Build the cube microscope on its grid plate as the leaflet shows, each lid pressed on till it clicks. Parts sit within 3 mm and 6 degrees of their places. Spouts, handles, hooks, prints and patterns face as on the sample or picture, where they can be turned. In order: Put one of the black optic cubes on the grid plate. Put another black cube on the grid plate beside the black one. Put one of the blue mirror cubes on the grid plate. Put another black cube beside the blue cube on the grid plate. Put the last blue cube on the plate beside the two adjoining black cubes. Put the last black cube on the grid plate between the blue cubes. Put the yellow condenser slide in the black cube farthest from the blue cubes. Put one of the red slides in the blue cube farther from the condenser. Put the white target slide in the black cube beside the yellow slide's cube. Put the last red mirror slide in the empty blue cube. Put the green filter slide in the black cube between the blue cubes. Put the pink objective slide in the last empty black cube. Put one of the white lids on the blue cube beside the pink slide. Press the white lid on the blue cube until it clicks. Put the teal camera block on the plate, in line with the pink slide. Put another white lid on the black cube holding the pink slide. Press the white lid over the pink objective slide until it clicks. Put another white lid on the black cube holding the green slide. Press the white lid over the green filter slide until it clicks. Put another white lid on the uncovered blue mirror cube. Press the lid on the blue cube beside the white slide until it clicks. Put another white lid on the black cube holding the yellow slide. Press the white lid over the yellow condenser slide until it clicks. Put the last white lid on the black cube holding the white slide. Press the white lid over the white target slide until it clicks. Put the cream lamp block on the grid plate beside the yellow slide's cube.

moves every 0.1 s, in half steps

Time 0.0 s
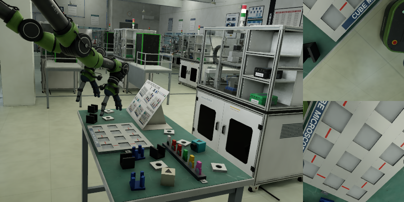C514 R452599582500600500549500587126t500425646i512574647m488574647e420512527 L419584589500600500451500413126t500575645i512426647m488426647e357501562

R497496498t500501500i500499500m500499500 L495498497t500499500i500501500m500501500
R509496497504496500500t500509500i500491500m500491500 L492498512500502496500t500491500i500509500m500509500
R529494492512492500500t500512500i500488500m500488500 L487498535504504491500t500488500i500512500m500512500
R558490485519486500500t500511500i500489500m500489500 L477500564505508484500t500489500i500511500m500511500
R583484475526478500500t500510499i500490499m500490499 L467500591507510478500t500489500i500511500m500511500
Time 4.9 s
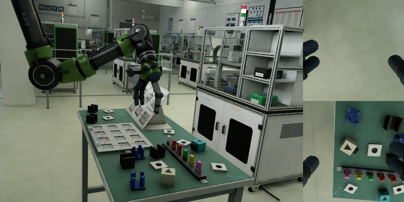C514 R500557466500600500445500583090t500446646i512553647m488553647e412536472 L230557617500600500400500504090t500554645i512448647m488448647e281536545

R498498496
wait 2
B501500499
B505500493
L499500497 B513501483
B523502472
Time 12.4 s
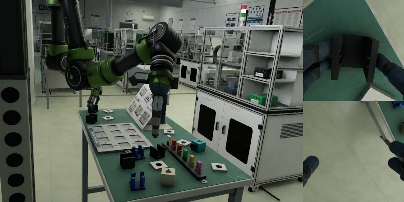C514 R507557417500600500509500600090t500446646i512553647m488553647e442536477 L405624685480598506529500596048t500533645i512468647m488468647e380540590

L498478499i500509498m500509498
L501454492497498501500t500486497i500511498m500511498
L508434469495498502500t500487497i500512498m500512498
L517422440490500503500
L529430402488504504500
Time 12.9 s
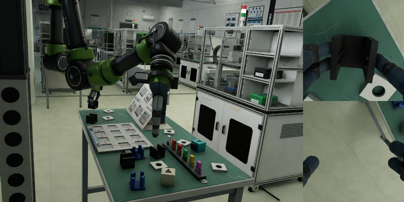C514 R507557417500600500509500600090t500446646i512553647m488553647e442536477 L407614680479598503529503596047t500532645i512468647m488468647e378539586

L539444371484508507500
L546466348484514509500
L549482339485518511500
L551494335487522510500
L552498333492526510500
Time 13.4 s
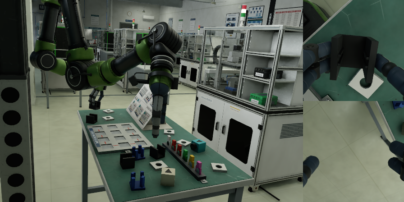C514 R507557417500600500509500600090t500446646i512553647m488553647e442536477 L417608649473596497539514591047t500532645i512468647m488468647e365537577

L550500333495534507500
L548500332500542504500
L548502332503550499500
L545502333507556494500
L545502335506560490500
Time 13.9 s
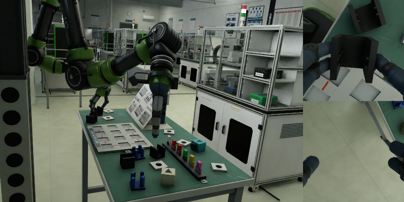C514 R507557417500600500509500600090t500446646i512553647m488553647e442536477 L428608615472596509565512575047t500532645i512468647m488468647e349534587

L546502337506562485500
R497498501 L544506341502562484500
L542512347500558483500
L536526368497550486500
L528542393496538488500
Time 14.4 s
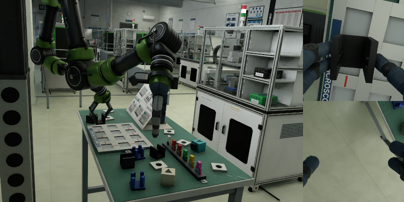C514 R507557417500600500509500600090t500446646i512553647m488553647e442536477 L437610586488597520590502544047t500532645i512468647m488468647e353534607

L517552429497524492500
L509554461496512494500
L502540484
hold
hold
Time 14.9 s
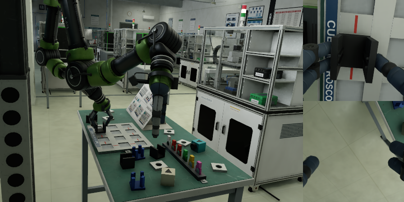C514 R507557417500600500509500600090t500446646i512553647m488553647e442536477 L439619579492598519593500537047t500532645i512468647m488468647e359536608

hold
hold
L499504502
L501510503497498501500
L501512503
L499512502
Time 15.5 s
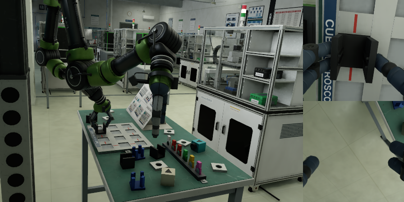C514 R507557417500600500509500600090t500446646i512553647m488553647e442536477 L439620579492598518593501537047t500532645i512468647m488468647e359536607

L497514501499500502500
L497514501
L497510501
L497506501
hold
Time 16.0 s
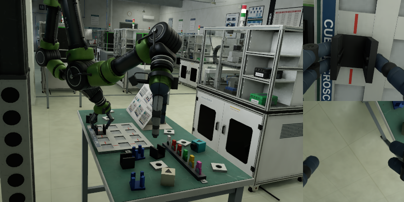C514 R507557417500600500509500600090t500446646i512553647m488553647e442536477 L439622579491598518593502537047t500532645i512468647m488468647e360536606

hold
Lt500491498i500509498m500509498
L497498501t500497500i500503500m500503500
Lt500501500i500499500m500499500
Lt500502500i500498500m500498500
Lt500503500i500497500m500497500
L497496501t500504500i500496500m500496500
L497480501t500512500i500489500m500489500
L496460505500496500500t500512500i500489500m500489500
L487444527500486500500
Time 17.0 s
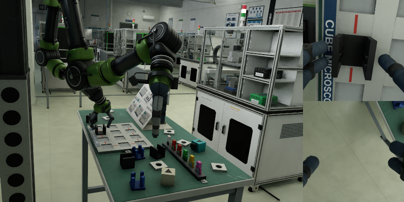C514 R507557417500600500509500600090t500446646i512553647m488553647e442536477 L439620579491598518593502538069t500543645i512458647m488458647e359536607

L474440554501474498500
L457454591503456499500
L443472621503438499500
L435488640502424501500
L433496646503418499500
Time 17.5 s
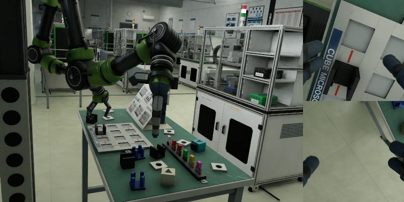C514 R507557417500600500509500600090t500446646i512553647m488553647e442536477 L431611597486598514576501565076t500547645i512454647m488454647e347533604

L433498646503418499500
L433500641504422500500
L440506629504432501500
L446512612504446501500
L461526581502462501500
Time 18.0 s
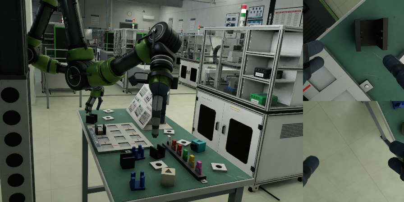C514 R507557417500600500509500600090t500446646i512553647m488553647e442536477 L419612624480598506534501594076t500547645i512454647m488454647e344532583

L474536554503476499500
L486530529
L492518514502494501500
hold
hold
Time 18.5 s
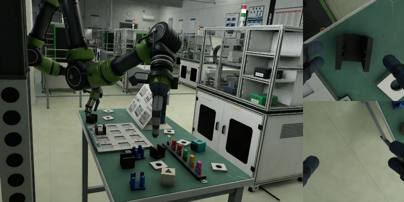C514 R507557417500600500509500600090t500446646i512553647m488553647e442536477 L416617631480598505524500597076t500547645i512454647m488454647e348533578

hold
L500512500t500495501i500504500m500504500
L500524500i500505500
L500534500t500495500m500505500
L500534500t500495500i500505500m500505500
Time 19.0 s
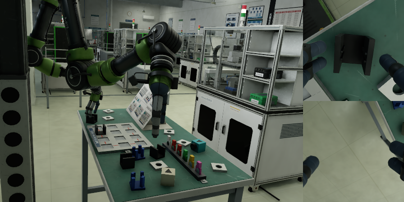C514 R507557417500600500509500600090t500446646i512553647m488553647e442536477 L416620631479598505524500597067t500542646i512458647m488458647e350533579

L498530499501500498500t500495500i500505500m500505500
L497524501t500495500i500505500m500505500
Lt500495500i500505500m500505500
Lt500495500i500505500m500505500
Lt500495500i500505500m500505500
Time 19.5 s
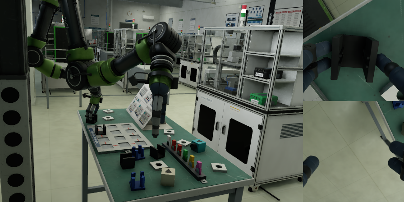C514 R507557417500600500509500600090t500446646i512553647m488553647e442536477 L416624631480598505524500597053t500535646i512465647m488465647e351534580

Lt500495500i500505500m500505500
Lt500494500i500505500m500505500
Lt500497499i500502499m500502499
Lt500492498i500506499m500506499
L498496499t500487497i500510498m500510498
L498478499500502500500t500486497i500511498m500511498
L500456494500506500500t500486497i500512498m500512498
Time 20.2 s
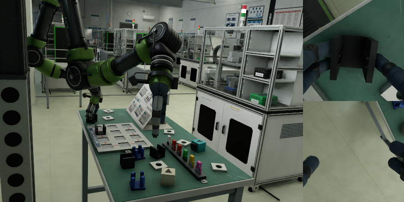C514 R507557417500600500509500600090t500446646i512553647m488553647e442536477 L416623631480598505524500597047t500532645i512468647m488467647e350534580

L509432478500514500500
L518418455500520500500
L530418426500530500500
L539430402500536500500
L547450383500542500500
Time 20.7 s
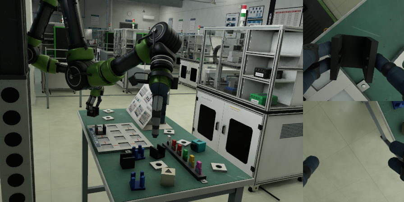C514 R507557417500600500509500600090t500446646i512553647m488553647e442536477 L420609621481598509539499592047t500532645i512468647m488468647e342531587

L553466373498546499500
L555482369497550501500
L555490369497550501500
L554496366497552501500
L554500366498550499500
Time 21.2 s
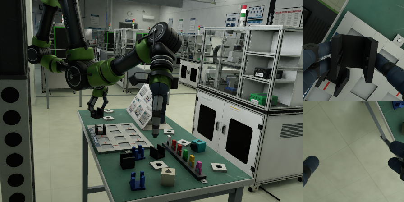C514 R507557417500600500509500600090t500446646i512553647m488553647e442536477 L432604595485598515567499574047t500532645i512468647m488468647e350533605

L554502364498550499500
L554506364498548499500
L554518366497546501500
L551532374497542501500
L540550400497534501500
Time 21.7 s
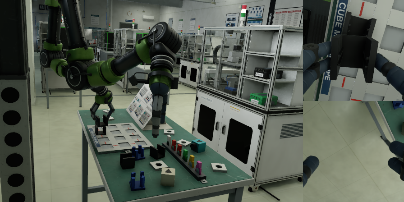C514 R507557417500600500509500600090t500446646i512553647m488553647e442536477 L443607569490598519588499548047t500532645i512468647m488468647e367538604

L529560428498526499500
L514560458
L506552479498508499500
L500534494498504499500
hold
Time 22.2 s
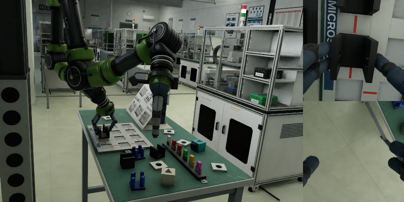C514 R507557417500600500509500600090t500446646i512553647m488553647e442536477 L447618559492598520593500538047t500532645i512468647m488468647e375539599

L497506501
hold
hold
hold
L497504503
L499508504
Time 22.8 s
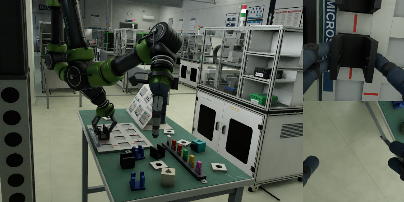C514 R507557417500600500509500600090t500446646i512553647m488553647e442536477 L447619559493598519593500537047t500532645i512468647m488468647e375539599

L499510504499498502500
L497510501
L497512501
L497514501
L497512501
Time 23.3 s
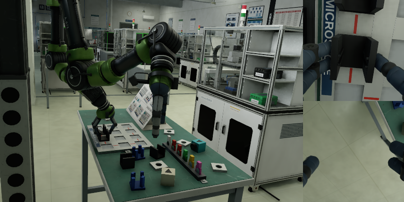C514 R507557417500600500509500600090t500446646i512553647m488553647e442536477 L447621559491598519593501538047t500532645i512468647m488468647e376539598

hold
hold
L497500501
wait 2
Lt500493499i500506499m500506499
L497498501t500501500i500501500m500501500
Lt500502500i500498500m500498500
Lt500503500i500497500m500497500
Lt500503500i500496500m500496500
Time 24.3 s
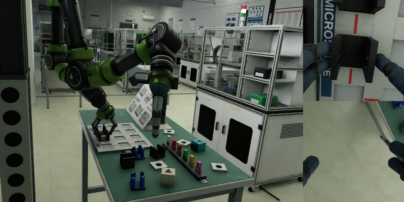C514 R507557417500600500509500600090t500446646i512553647m488553647e442536477 L447622559491598519593501538052t500534646i512465647m488465647e376539598

L497496501t500508500i500493500m500493500
L497480501t500514500i500487500m500487500
L501462498499502497500i500489500m500489500
L517446485497508497500
L536440469494514498500
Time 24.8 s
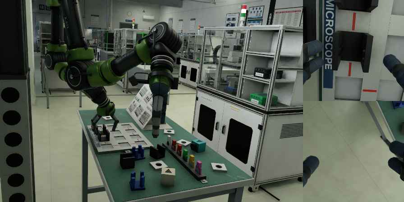C514 R507557417500600500509500600090t500446646i512553647m488553647e442536477 L449616558493598518593500536078t500548646i512453647m488453647e375539599

L562452447493524497500
L583470432490532498500
L596486422488538497500
L600494417486542497500
L602496418486544497500
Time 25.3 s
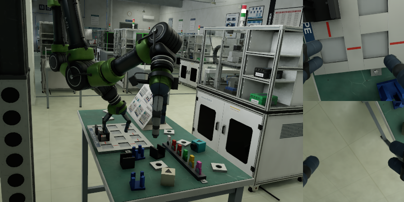C514 R507557417500600500509500600090t500446646i512553647m488553647e442536477 L466612543497599512599501513079t500549646i512453647m488452647e384540590

L600496417484544496500
L599496419484542498500
L599498419486540499500
L592504425487536499500
L582510434489530500500
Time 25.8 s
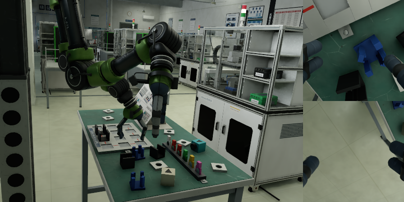C514 R507557417500600500509500600090t500446646i512553647m488553647e442536477 L486612527500600503599501484079t500549646i512453647m488452647e400537579

L560522453492520499500
L538530470494514500500
L516526487
hold
L498506499
